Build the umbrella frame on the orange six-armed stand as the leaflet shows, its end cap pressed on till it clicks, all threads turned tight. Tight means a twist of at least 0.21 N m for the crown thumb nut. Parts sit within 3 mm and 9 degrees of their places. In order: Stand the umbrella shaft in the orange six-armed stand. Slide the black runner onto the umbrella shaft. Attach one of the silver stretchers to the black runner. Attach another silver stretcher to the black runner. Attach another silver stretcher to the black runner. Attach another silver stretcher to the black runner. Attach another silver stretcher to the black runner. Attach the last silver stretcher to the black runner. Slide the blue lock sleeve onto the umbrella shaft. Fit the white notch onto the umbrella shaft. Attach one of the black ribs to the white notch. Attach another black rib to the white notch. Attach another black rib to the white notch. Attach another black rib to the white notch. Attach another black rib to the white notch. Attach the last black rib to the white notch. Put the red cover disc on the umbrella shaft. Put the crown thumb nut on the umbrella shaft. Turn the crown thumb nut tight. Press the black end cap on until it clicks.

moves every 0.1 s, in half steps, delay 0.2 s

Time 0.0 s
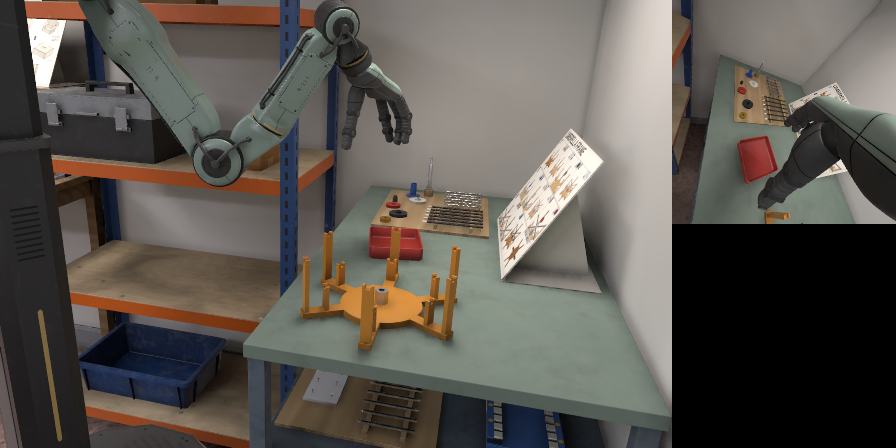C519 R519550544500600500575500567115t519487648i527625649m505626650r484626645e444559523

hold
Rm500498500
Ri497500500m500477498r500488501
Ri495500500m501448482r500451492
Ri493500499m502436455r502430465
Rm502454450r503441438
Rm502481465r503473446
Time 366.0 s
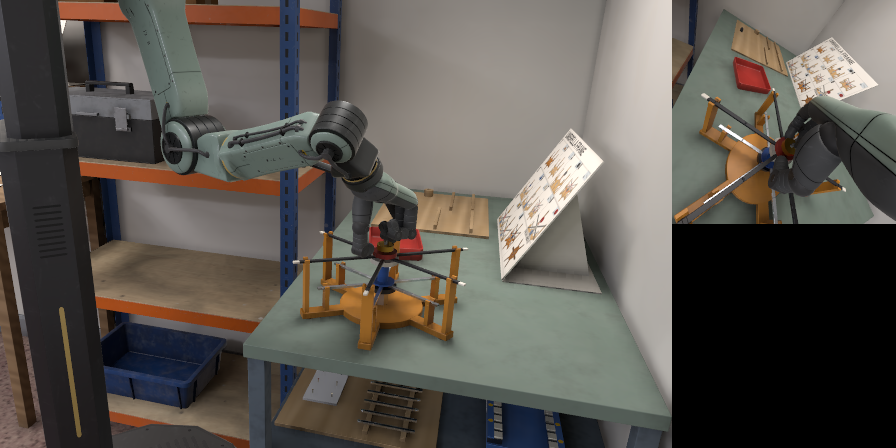C519 R522588474503600503569496572020t523530629i523585631m508553589r486548579e437547500

R497500476500492500500i500496498
R498500512500492500500i500493498
R503500546500494500500
R503498542500496500500i501494498
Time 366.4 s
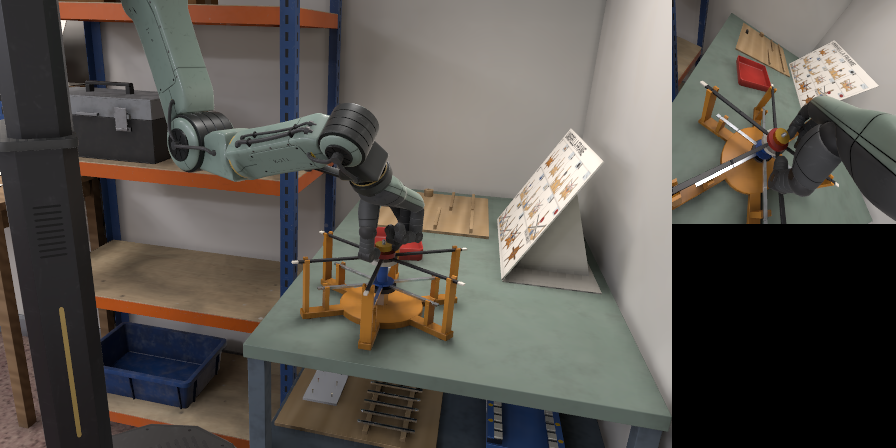C519 R523588472503600503565496576021t523530629i522586631m508553589r486548579e440546498

Ri500497499
Ri500501500
Ri500502501
hold
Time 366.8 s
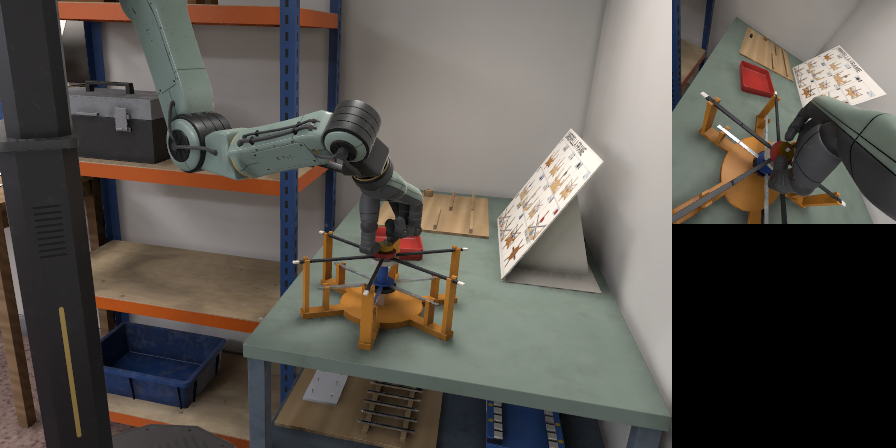C519 R523587477503600503563496577018t523530629i523581629m508553589r486548579e439547500

hold
hold
R500500502
hold
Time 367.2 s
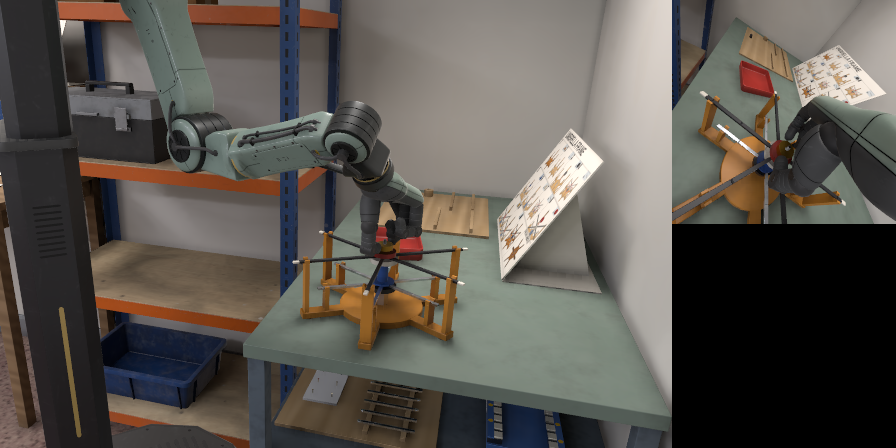C519 R523587477503600503563496577019t523530629i523582630m508553589r486548579e439547500

R500500500
hold
hold
hold
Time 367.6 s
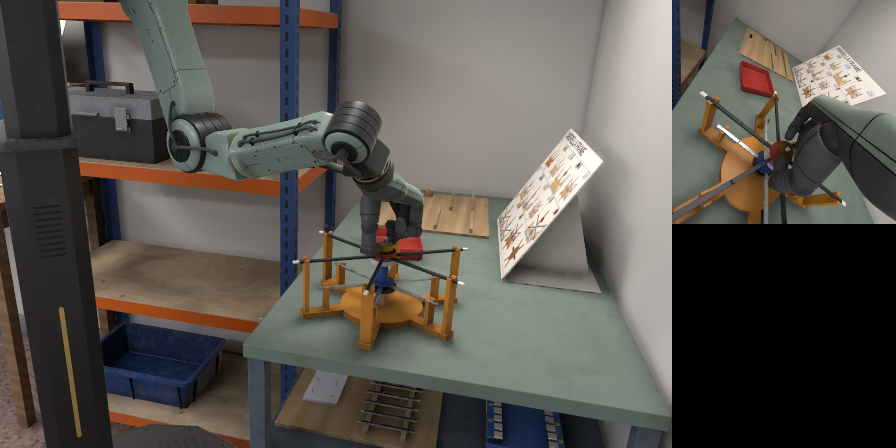C519 R524587477503600503563496577019t523530629i523582630m508553589r486548579e439547500

hold
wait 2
Rt500502500i500499500
R498500498t500505500i500495500
Rt500508500i501492500
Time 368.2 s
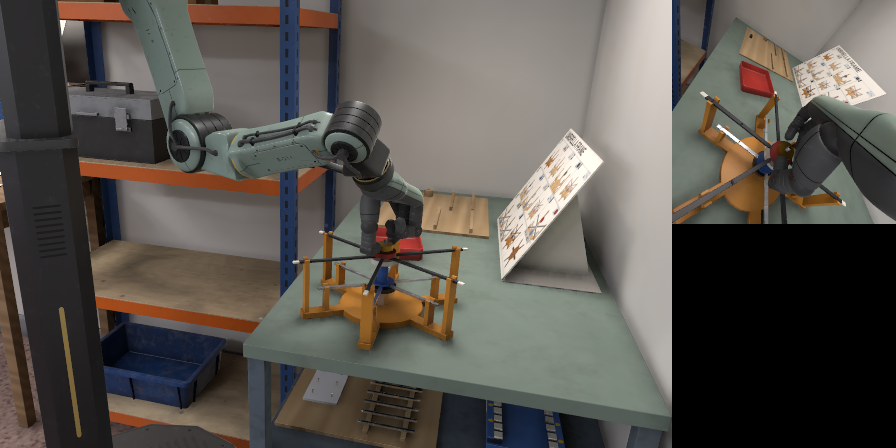C519 R524587477503600503563496577019t523530629i523582630m508553589r486548579e439547500

R500500498500502500500t500511500i501490500
R500500500500516500500t500500499i500499499
R500500500500534500500t501505497i501494496m500500497r500501497
R500502500500550500500t501511494i502488493m500500496r500500496
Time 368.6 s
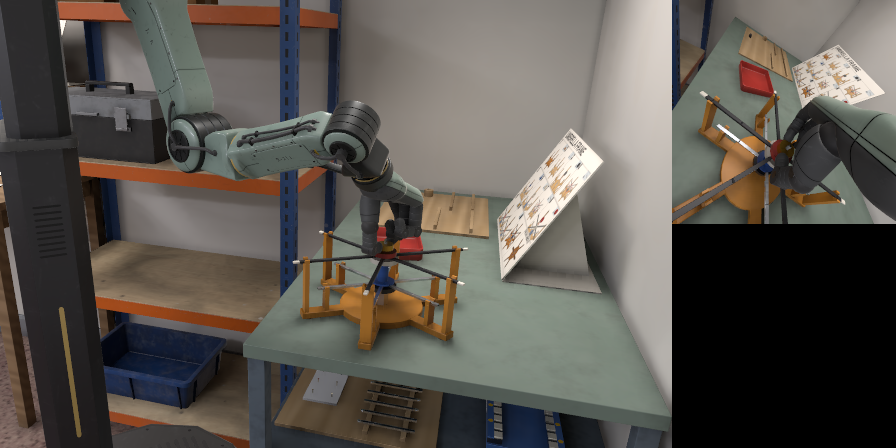C519 R523587476503600503567496574011t522535630i523578631m508553589r486548579e438547501

R500500500500560500500t502514494i503487494
R500500500498564500500t502516494i503485494m500500496r500500497
R500500500498564500500t501515494m500500496r500500497
R498500500500564500500i502485493m500500496r500500497
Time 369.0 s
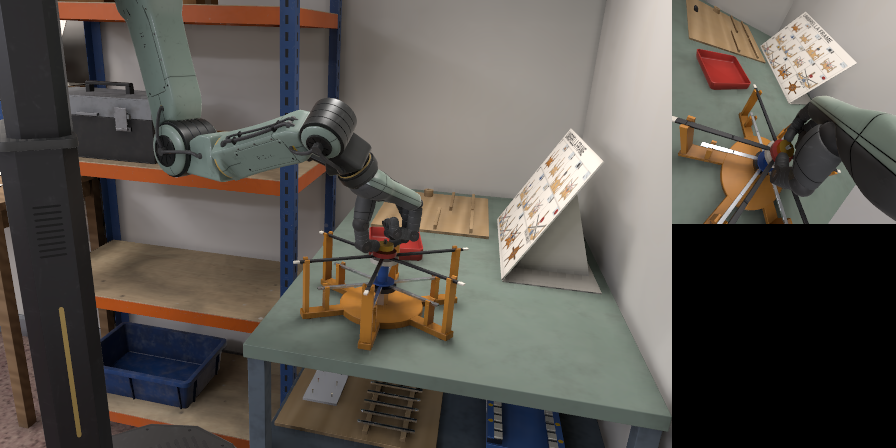C519 R523587476504600501592496539011t523535628i524577630m508553585r486548575e428551509

R498500500500566500500m500500496r500501497
R498500500498564500500m500500496r500501497
R498500500498562500500
R498500500498560500500m500501497r500501497
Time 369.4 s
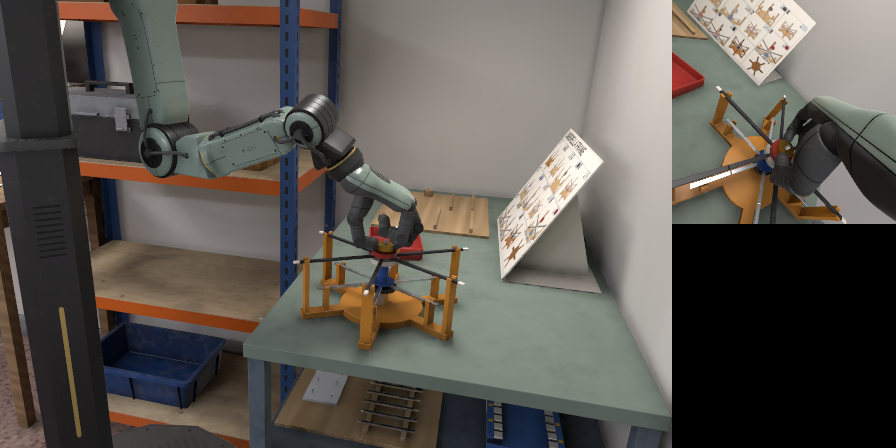C519 R523587476504600500600496496011t523535629i524577630m508553580r486549571e421553515

R498500500500560502500
R498500500500560502500
R498502500498558502500m500500499r500502499
R498502500500560502500
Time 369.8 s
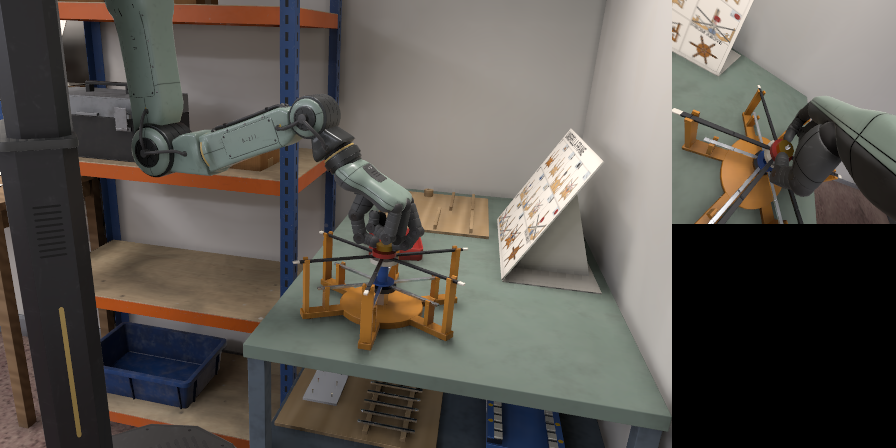C519 R523587476503600498584496446011t523535629i524577630m508554577r486550568e416554521

R498500500500562500500
R498500500500564500500
R498500500500566502500
R498500500500566502500
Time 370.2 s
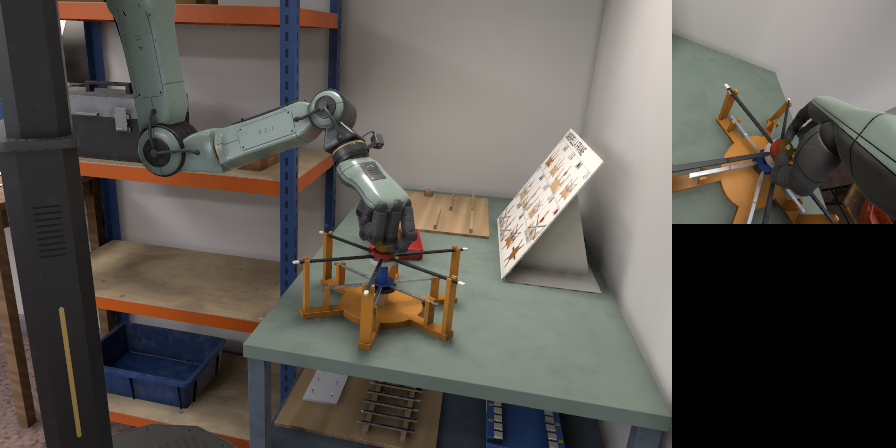C519 R522587476502600496550495413011t523536628i524577630m508554576r486552567e421554521

R500500500502564502500
R500500500502564502500
R498500500502564502500
R498500500500558500500
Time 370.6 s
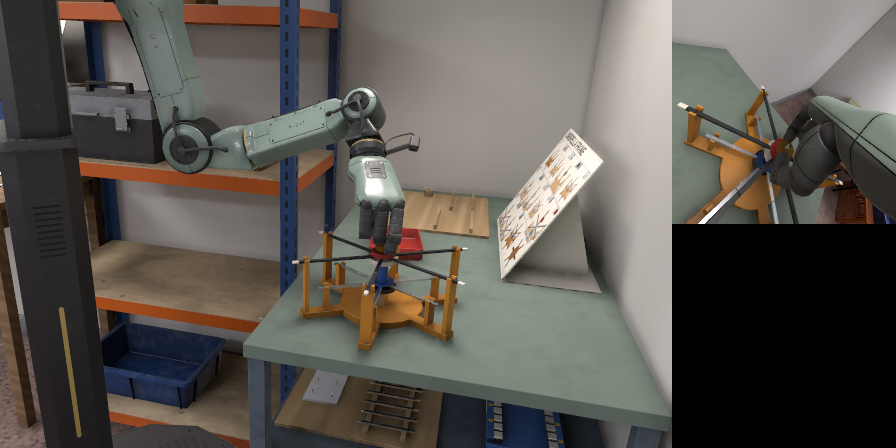C519 R522587476500600496501496400011t523536628i524577630m508554576r486552567e434551520

R498500500500548500500
R498500500502532502500
R498500500502514502500
hold
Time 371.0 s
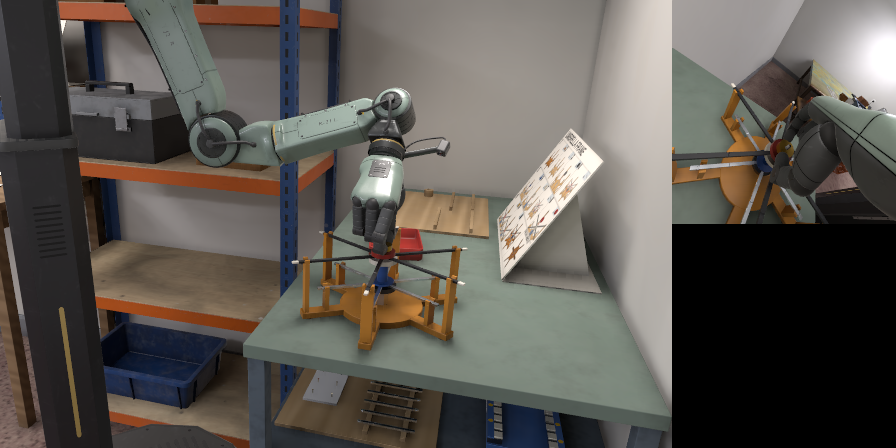C519 R522587476498600496465495406011t523536628i524577630m508554576r486552567e445547519

hold
Rt501511496i502488495
Rt500504499i500496499
Rt500499500i500501500
hold
Rt500499500i500501500
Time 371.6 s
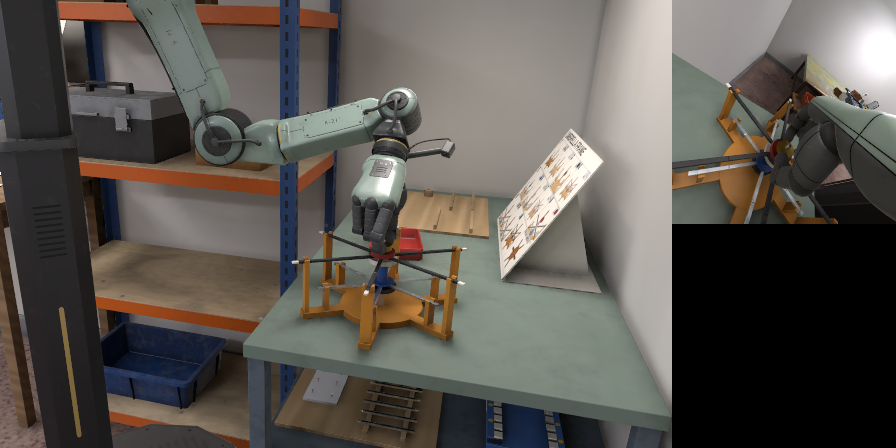C519 R522587476498600496464496407013t523534629i524578631m508554576r486552567e446547519

Ri500501500
Rt500497501i500503500
Rt499496501i499504500
Rt499496500
Ri500501500
R502500500500496500500t500500499m500500501r500499501
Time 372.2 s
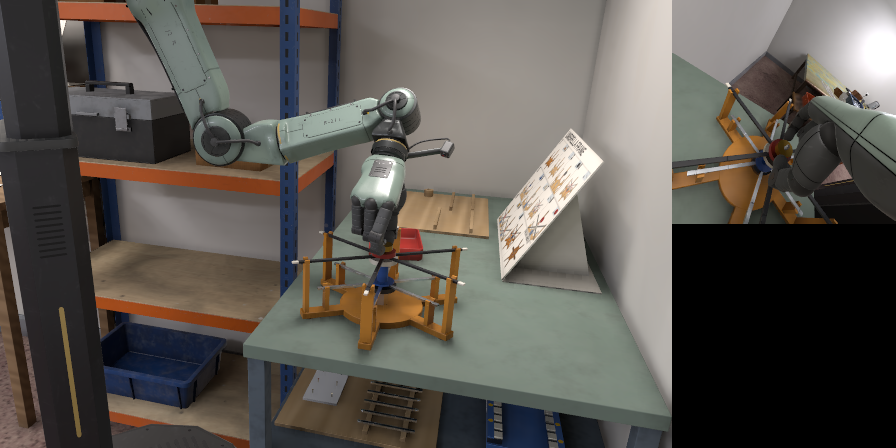C519 R522587476498600496464496407018t523530630i523582631m508554576r486552567e446547519

R502500500500476500500t500501499m500499506r500498505
R500500500500454500500m500498509r500497508
R500500500500434498500i499500500m500498509r500497508
R500500498500422498500m500500507r500499506
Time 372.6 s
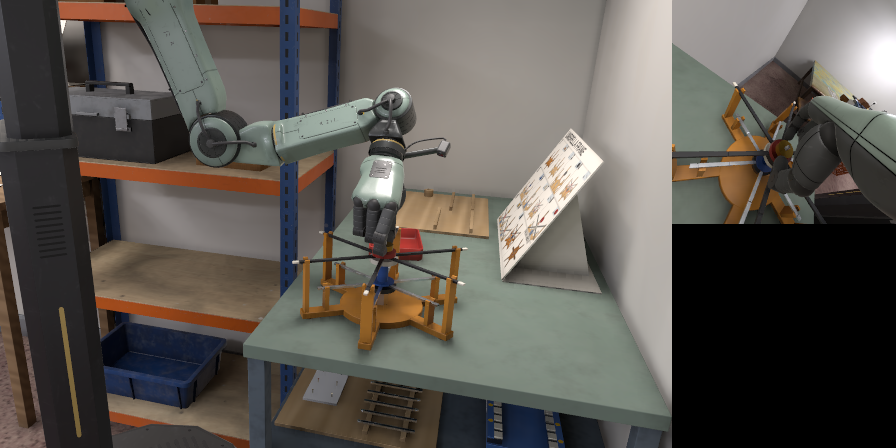C519 R522588476498600496477496403019t523530628i523582631m508553580r486550571e444548519

R500498498500420498500r500500504
R500498498500422498500m500501503
R502500500500428498500
R502500500500434498500r500500501
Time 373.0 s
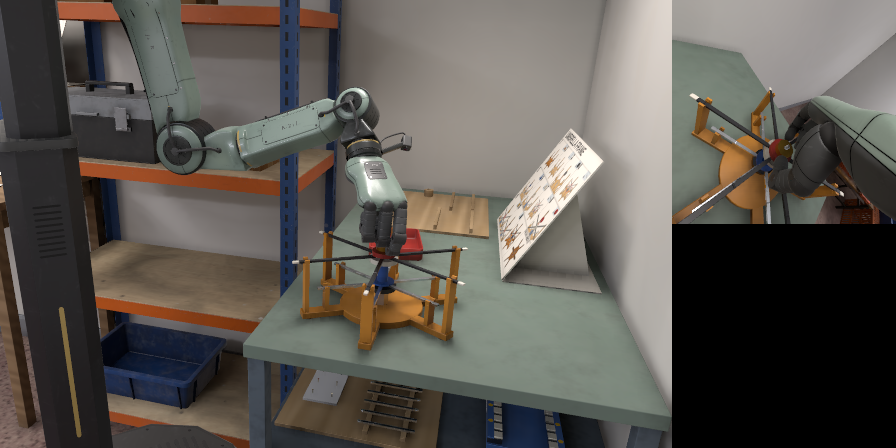C519 R522587476500600496540497409018t523530628i523582631m508552589r486549579e424553520

R502498500500438498500
R500498500500438498500
R500500500500440498500
R502500500502440498500
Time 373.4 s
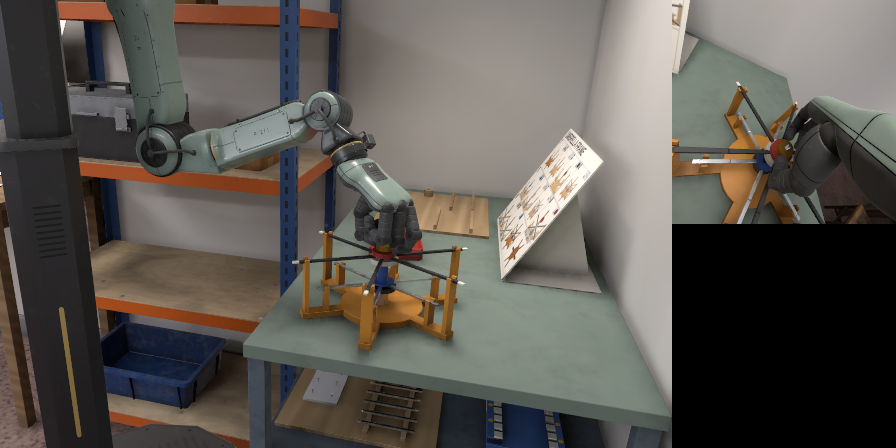C519 R523587476501600497575497434018t523530628i523582631m508552589r486549580e418554521

R502498500502440498500
R502498498500442498500
R502500500500442498500
R502500500502438500500
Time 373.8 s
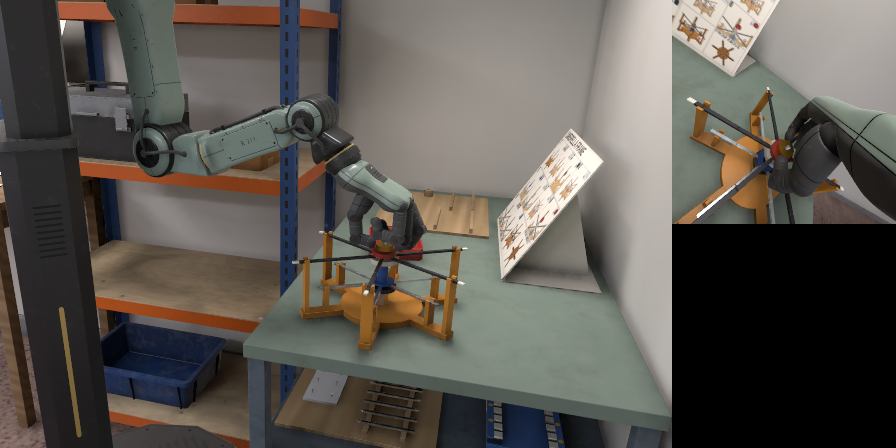C519 R523587476503600498597496475018t523530628i523582631m508552589r486549580e417554519

R500500500502434500500
R502500500502432500500
R502500500502424500500
R500498500502418502500
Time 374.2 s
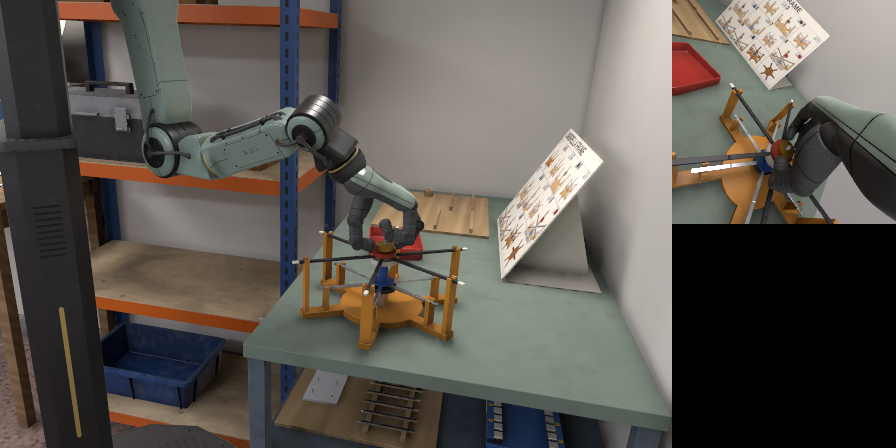C519 R523588476504600500595496530018t523530628i523582631m508552589r486549580e426552511

R500498500502414502500
R500498502502414502500
R500498502500424502500
R500498502500440502500
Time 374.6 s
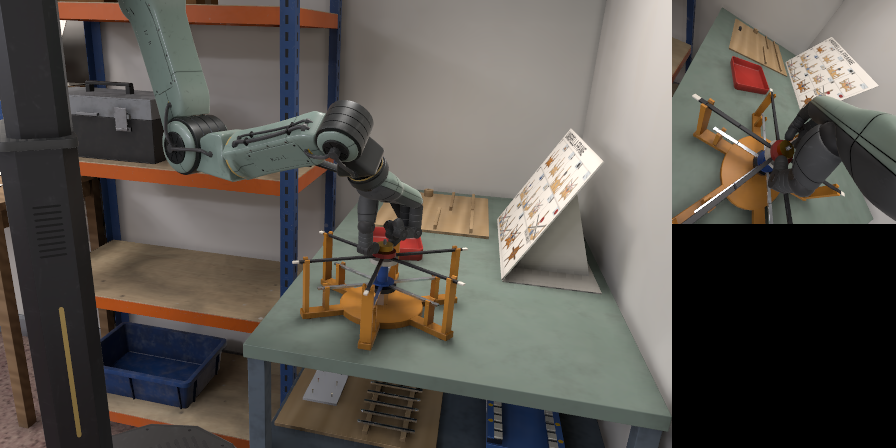C519 R523588477503600503558496582018t523530628i523582631m508552589r486549580e441546499

R500498502502466502500
hold
hold
hold
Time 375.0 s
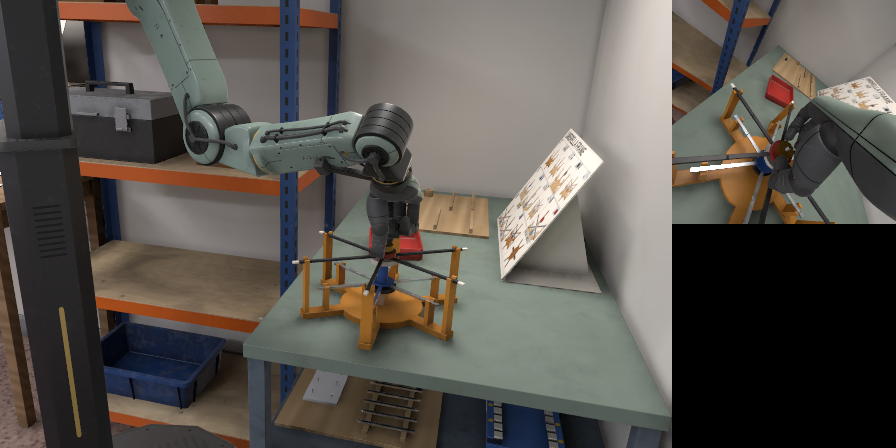C519 R523587477502600504532496595018t523530628i523582631m508552589r486549580e448542495

hold
Rt500503501i501496500
Rt500506501i501493500
Rt499509500i501490500
Rt499498500i500495500
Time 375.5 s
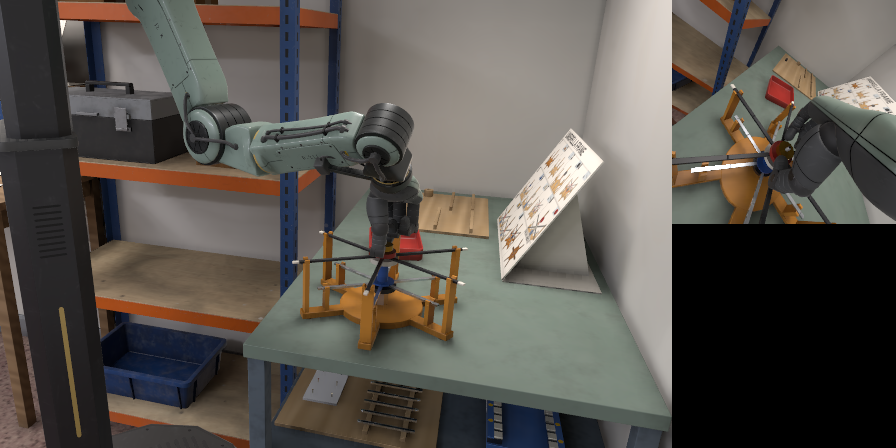C519 R523587477502600504532496595017t523530628i523581631m508552589r486549580e449542494

Rt500502498i501496497m500500499r500500499
Rt501509495i502491494m500500496r500500496
Rt502517493i503487492
Rt502515494m500500496r500500496
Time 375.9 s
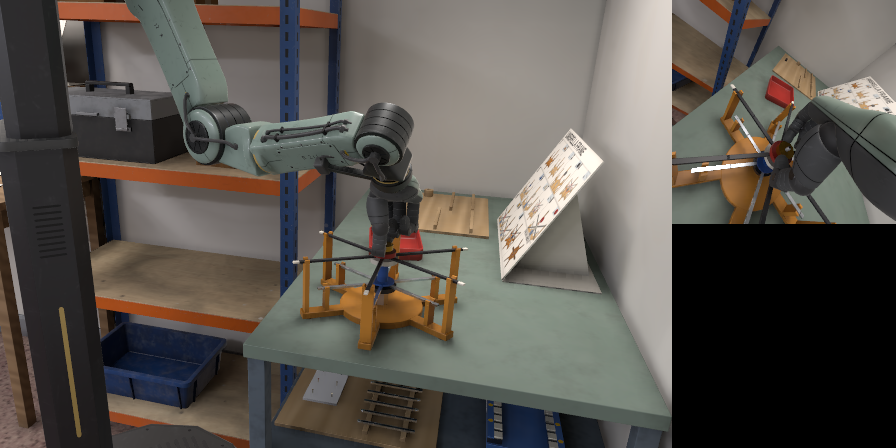C519 R523587477502600504532496595012t522532629i524575630m508552589r486549579e449542494

R498498500500508500500t502516494i503484493m500500496r500500497
R500500498500524500500m500500496r500500497
R500500498498542500500m500500496r500501497
R498500498498556500500
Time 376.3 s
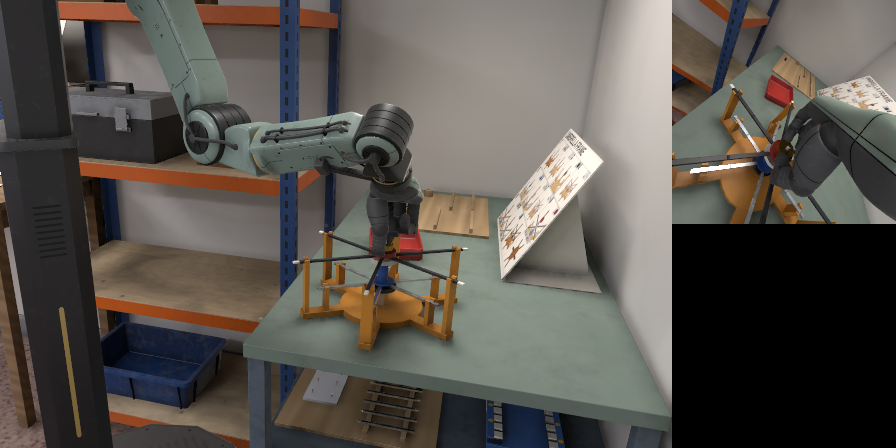C519 R523587477502600504537496593010t523535628i525576631m508553583r487549574e447543495

R498500500500564500500m500500496r500501497
R498500500500568500500
R498500498498568500500m500501497r500501497
R498502498498568500500
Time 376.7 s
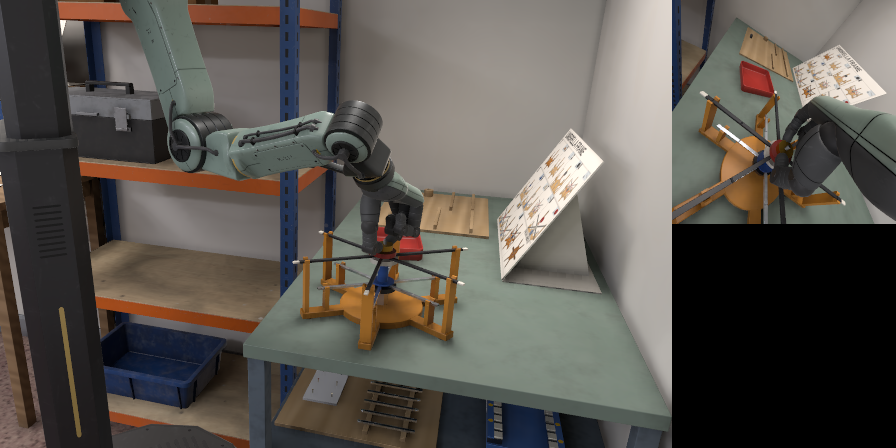C519 R524587477503600503568496573010t523535629i525576631m508553579r486550571e438547501

R498502500498568500500
R498502500500568500500
R498502500500568500500
R498502500498566500500
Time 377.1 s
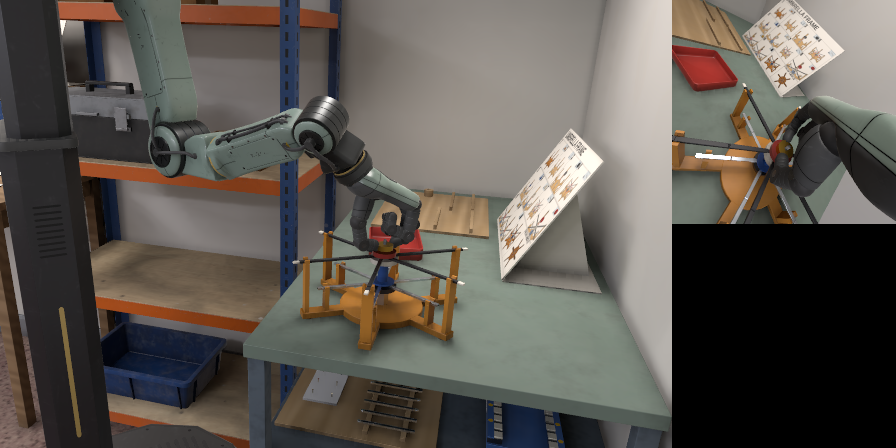C519 R523587476504600501597496523011t523535629i525576631m508554577r486551568e424553513

R498502500498564500500
R498502500498560502500
R498502500498558502500
R498502500500560500500
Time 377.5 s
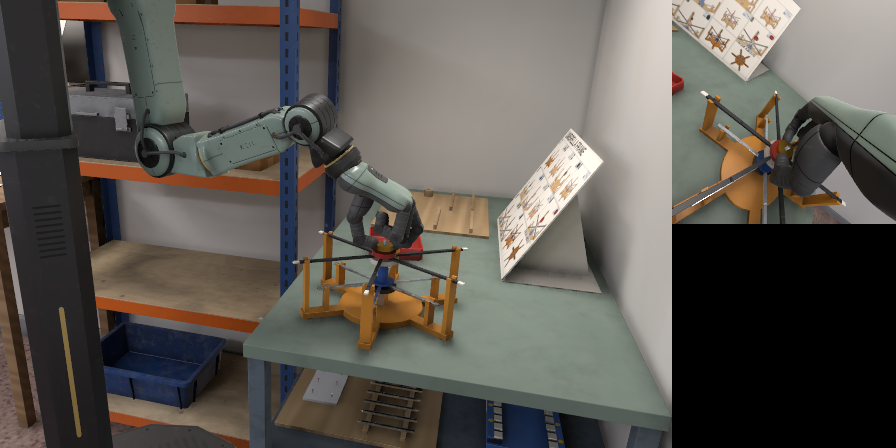C519 R523587476504600499596496474011t523535629i525576631m508554577r486551568e417554519

R498502500500560500500
R498502500500560502500
R498502500500562502500
R498502500500564502500
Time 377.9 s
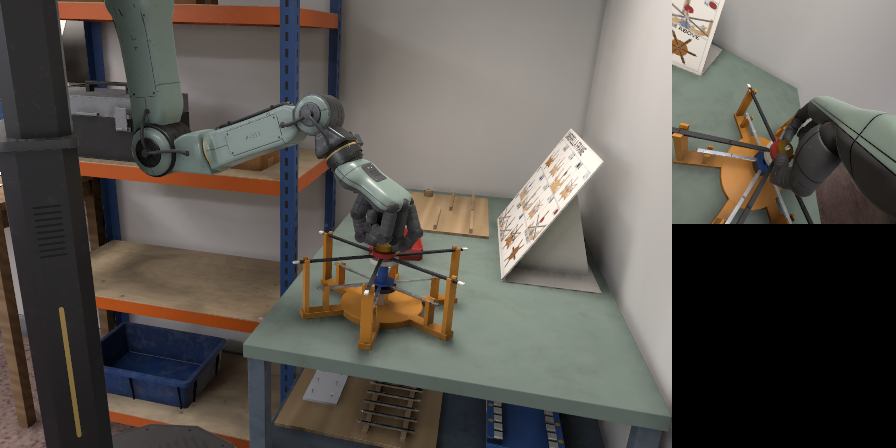C519 R523587476503600497575496434011t523535629i525576631m508554577r486551568e417554521

R498502500500566502500
R498502500500566502500
R498500500502566502500
R498500500502568502500
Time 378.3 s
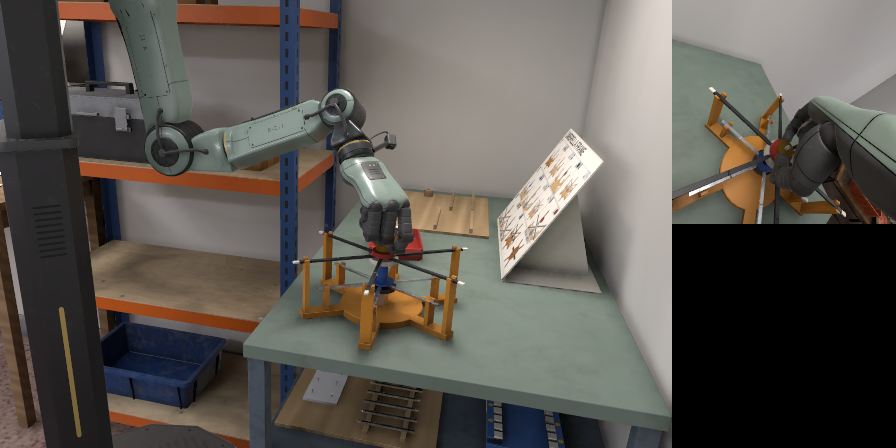C519 R523587476502600496539495408011t523535629i525576631m508554577r486551568e424553521

R500500500500568502500
R500500500500560502500
R500500500502548500500
R498500500502530500500
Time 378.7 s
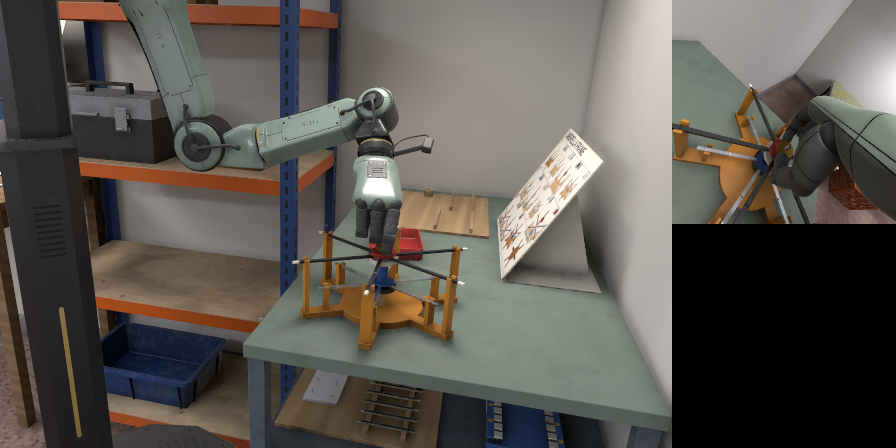C519 R522587476499600495482495402011t523535629i525575631m508554577r486551568e442549520

hold
hold
Rt502515494m500500499r500501499
Rt501507497i500492497
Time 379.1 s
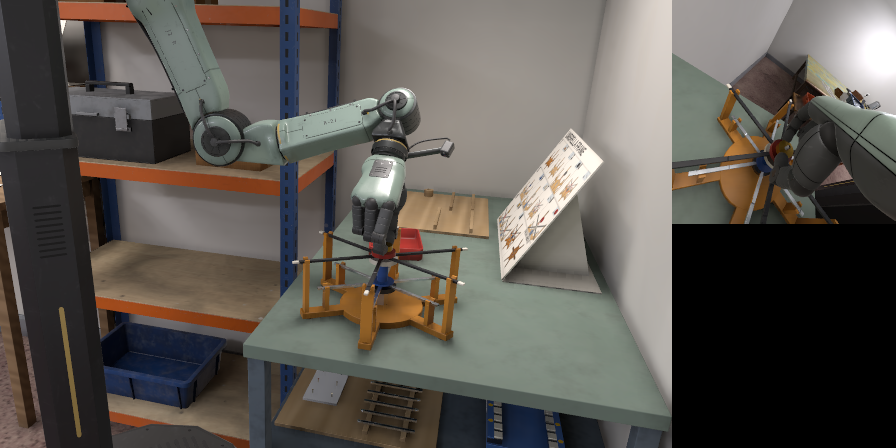C519 R522587476498600496464496407011t523535629i525575631m508554577r486551568e446547519

Rt499500500i500499500m500500501r500499500
Rt499499500i500501500m500500501r500499501
hold
Rt500499499i500501499
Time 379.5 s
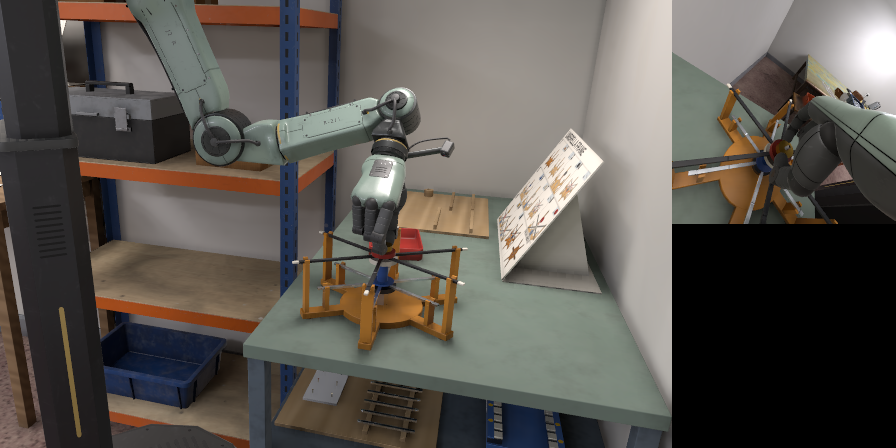C519 R522587476498600496465496407013t523534629i525577631m508554577r486551568e446547519

Rt500498500i500501500
Rt500494501i500506499m500500501r500500501
Rt499494501i499506500m500499506r500498506
Rt499497500i498504500m500498509r500498507
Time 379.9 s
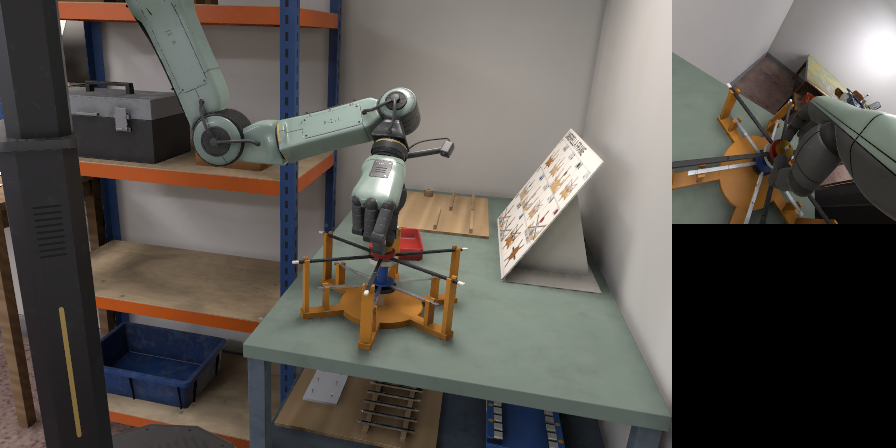C519 R522587476498600496465496406017t523531629i525579631m508554577r486551569e446547519

Rt499500499m500499509r500498507
R502500500500486500500m500500506r500500505
R502500500500464500500t500502500m500501504r500500504
R500500500500442500500t500502500
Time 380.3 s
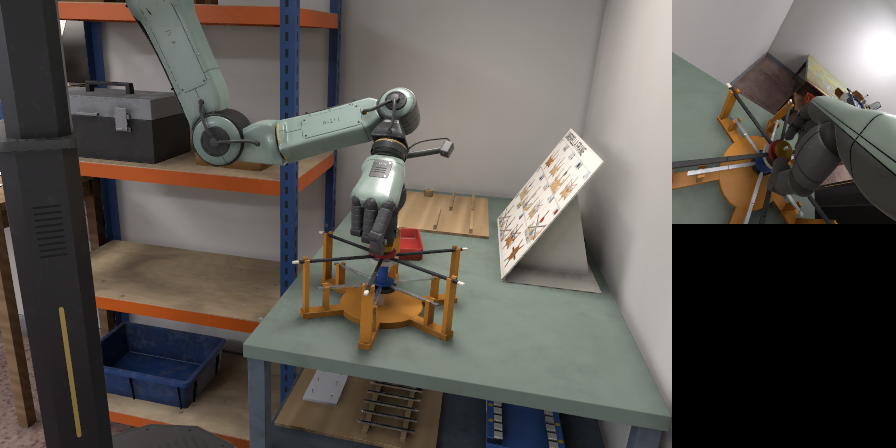C519 R522587476498600496469496405021t522528629i523583631m508552587r487548577e445548519

R498500500500426500500
R500498498500420498500
R502498498500422498500
R500500500500426498500
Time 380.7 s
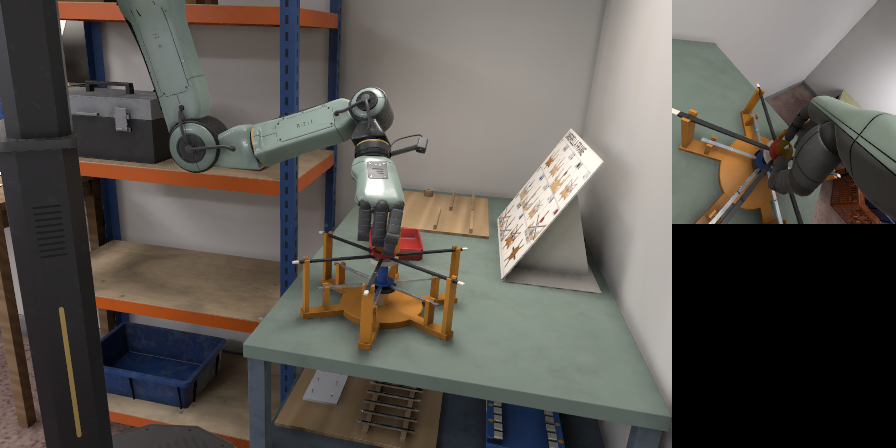C519 R522587476499600496521497402019t522529629i523583631m508553589r486548579e430552520

R500500500500430498500
R502500498500436496500
R502500500500440496500
R500498500500440498500
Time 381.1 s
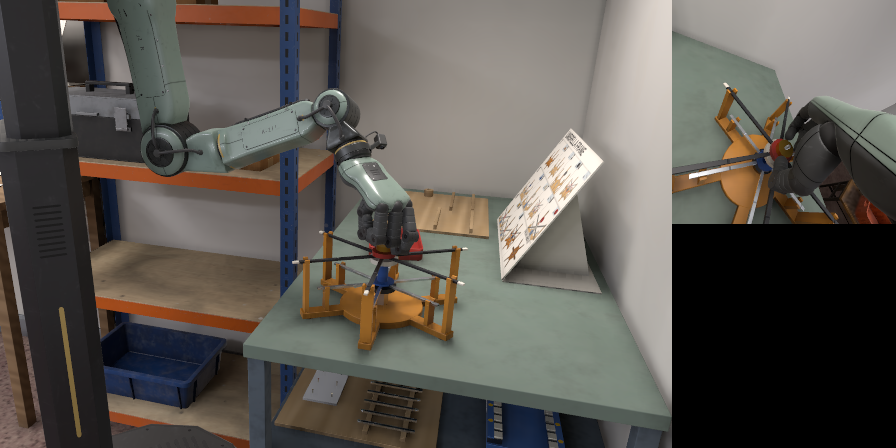C519 R523587476502600497568497427019t522529629i523583631m508553589r486548579e418554521

R500498500500440498500
R502500498502440498500
R502500500502440500500
R502498500500442500500
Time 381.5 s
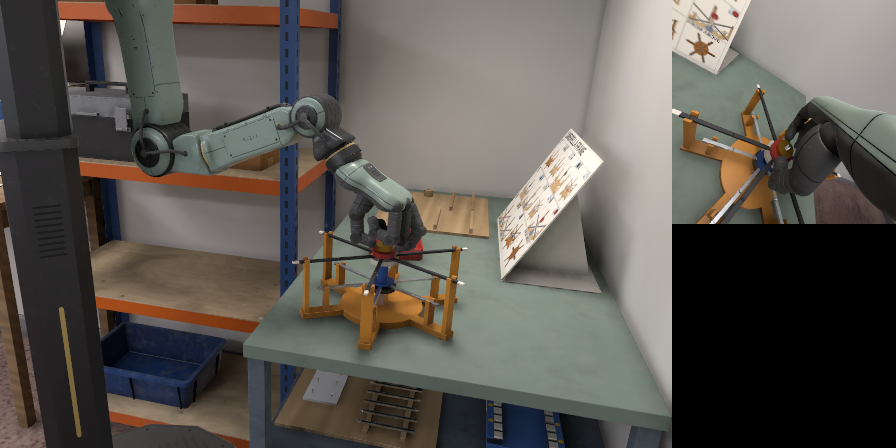C519 R523587476503600497591496460019t522529629i523583631m508553589r486548579e416554520

R502500500502440500500
R500500500502436500500
R500500500502434500500
R502500500502428500500
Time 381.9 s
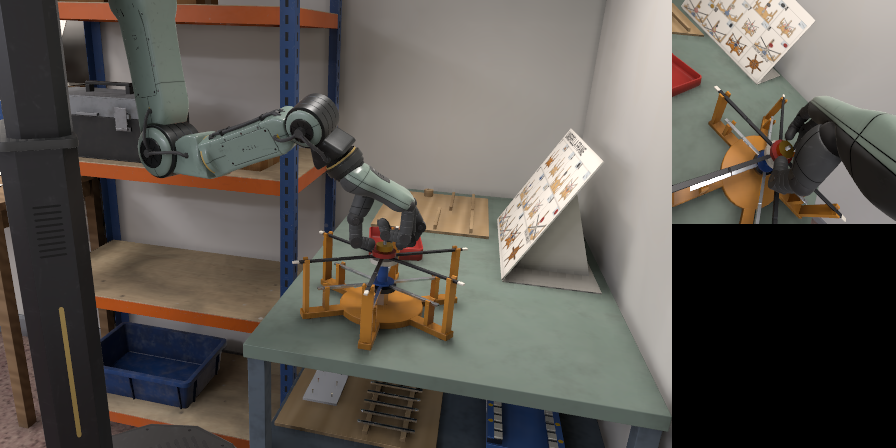C519 R523587476504600499599496512019t522529629i523583631m508553589r486548579e423553514

R502500500502420500500
R500500500502416502500
R500498500500412502500
R500498502500418502500
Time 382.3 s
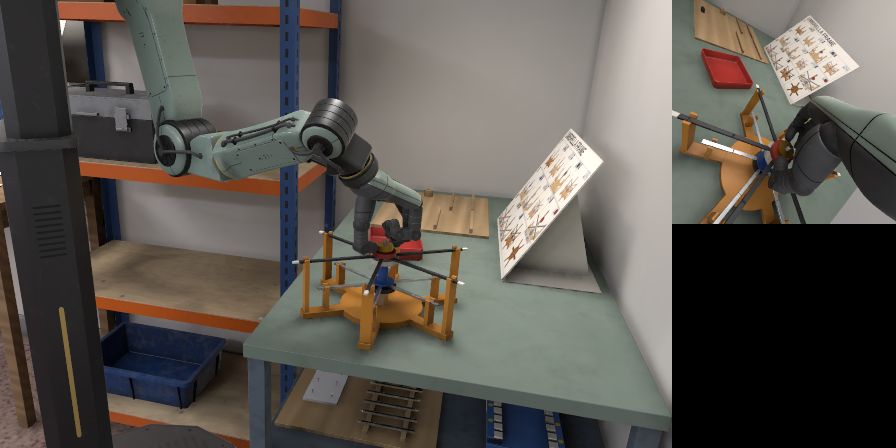C519 R523588476504600501580496560019t522529629i523583631m508553589r486548579e431550506

R500498502502434502500
R500498502502456502500
R500498502500480502500
R500498500500496502500
